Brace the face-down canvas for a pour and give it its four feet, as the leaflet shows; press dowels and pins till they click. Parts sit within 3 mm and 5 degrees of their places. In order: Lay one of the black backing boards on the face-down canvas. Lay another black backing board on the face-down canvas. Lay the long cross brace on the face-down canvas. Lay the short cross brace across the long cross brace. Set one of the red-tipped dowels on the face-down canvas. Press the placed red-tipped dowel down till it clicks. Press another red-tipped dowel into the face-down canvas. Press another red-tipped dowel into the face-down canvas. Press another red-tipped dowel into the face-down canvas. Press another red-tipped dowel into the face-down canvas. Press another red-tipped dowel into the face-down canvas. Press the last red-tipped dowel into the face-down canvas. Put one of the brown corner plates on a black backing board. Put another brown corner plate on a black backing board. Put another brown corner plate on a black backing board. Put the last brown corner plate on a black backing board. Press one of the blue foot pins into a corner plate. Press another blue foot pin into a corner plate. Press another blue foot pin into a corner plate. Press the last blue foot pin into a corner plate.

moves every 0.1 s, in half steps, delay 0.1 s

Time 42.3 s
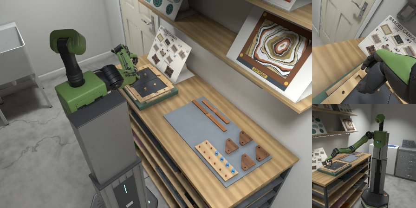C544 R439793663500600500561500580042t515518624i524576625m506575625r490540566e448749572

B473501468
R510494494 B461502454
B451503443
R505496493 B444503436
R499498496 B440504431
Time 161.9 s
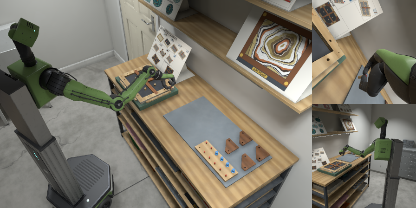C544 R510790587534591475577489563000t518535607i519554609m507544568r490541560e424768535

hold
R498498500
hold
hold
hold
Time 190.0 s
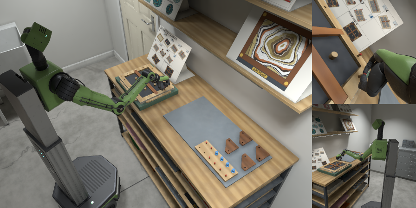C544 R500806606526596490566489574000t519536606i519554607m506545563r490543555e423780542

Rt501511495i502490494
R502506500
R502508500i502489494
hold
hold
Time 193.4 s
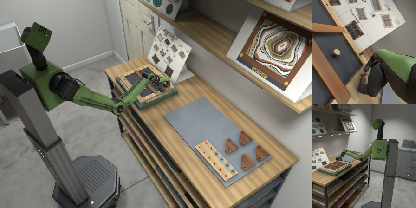C544 R500808606527596490566489575008t518530607i518564608m506543569r490540561e422781541

R500490500
R500486500m500500502r500500501
R500490500
hold
hold
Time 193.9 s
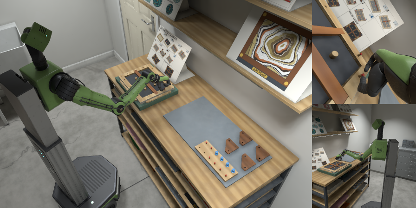C544 R500806606527596490566489575007t518531607i518564608m506543574r490540566e423780541

R500488500
R502476500
R513472494498502500500
R530476486498506500500
R557490472500514500500
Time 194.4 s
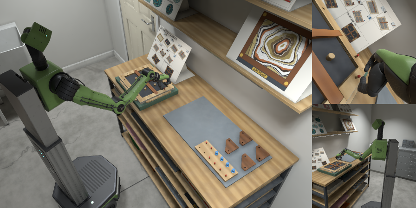C544 R501802605527596489566490574007t518531607i518564608m506543574r490540566e424779542

R575508456500520502500
R585514445498522502500
R583512439500522502500
R578508434500522502500
R568506437500520502500
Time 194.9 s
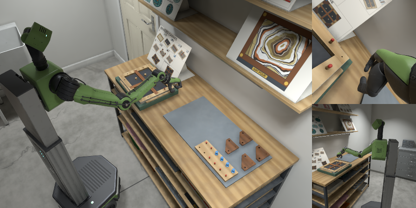C544 R523803591522596484580492560007t518531607i518564608m506543574r490540566e437767539

R538504459502512500500
R512502486
R498500498500500500500
R498498498
B499500499
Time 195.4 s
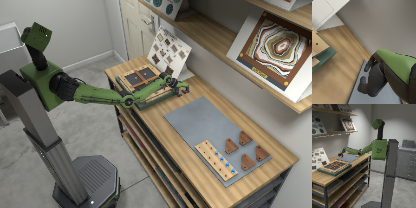C544 R530804584520596482584492553007t518531607i518564608m506543574r490540566e439764538

R500500498500500500500 B495500491
B488500475
R499498496 B480501458
B473501444
R498496494 B468502437
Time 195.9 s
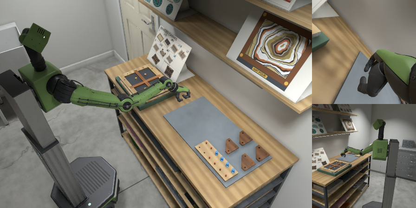C544 R530804561518596480589493545007t518531607i518564608m506543574r490540566e434764519

R498498498 B467502433
B469502437
R498500504500500500500 B473501446
B479501459
B487501475
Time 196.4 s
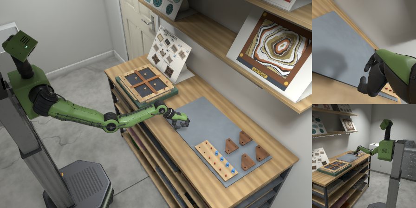C544 R519804503513596477597492524007t518531607i518564608m506543574r490540566e418764487

R503502504 B497500490
R504502507 B509500493
B523500485
R504504501 B537500474
R505506497 B548499465
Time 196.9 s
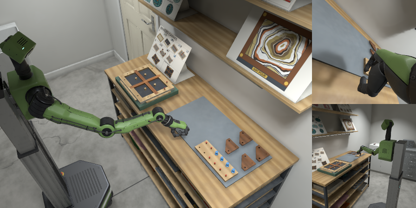C544 R520803494513596476598492519007t518531607i518564608m506543574r490540566e420764484

R503504497 B556498458
B559498456
B560498457
R500500500 B556498459
B549498464
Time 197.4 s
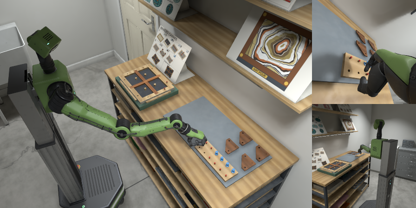C544 R543804474508596474600493504007t518531607i518564608m506543574r490540566e442764480

B539499472
B526499482
R497496504 B512500492
R495494503
hold
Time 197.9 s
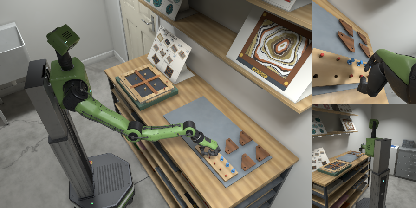C544 R556805461506596474600493495007t518531607i518564608m506543574r490540566e455764476

hold
R502502499500500500500
hold
hold
hold
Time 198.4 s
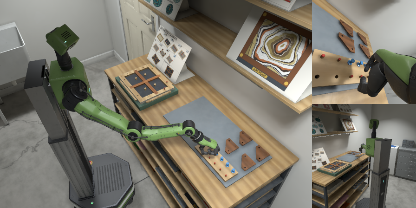C544 R555804461506596474600492495007t518531607i518564608m506543574r490540566e455764476

R504520507500496500500
R509540513500494500500
R508544512500494500500
R505538504
R500528500
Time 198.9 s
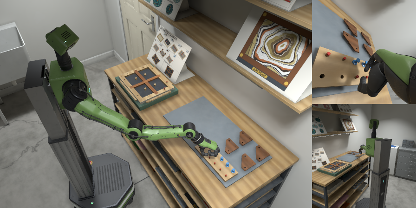C544 R556811463507596474600493498007t518531607i518564608m506543574r490540566e456763477

R498520501
R498516501500498500500
R501512502
hold
R500500500
